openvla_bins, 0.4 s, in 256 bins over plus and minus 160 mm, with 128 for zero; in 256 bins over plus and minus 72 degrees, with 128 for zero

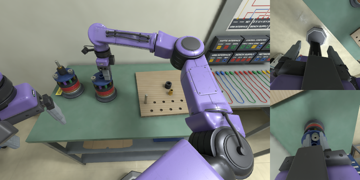R -142 -78 622, 0 66 75, -5 75 -66, 32. L -239 98 293, 0 66 75, 82 -42 37, 94. Base. Head -34 49. Camera 591, 0 -66 -75

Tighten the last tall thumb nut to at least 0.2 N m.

128 128 128 128 164 169 36 128 128 128 128 128 128 255 128 128 128 128 128
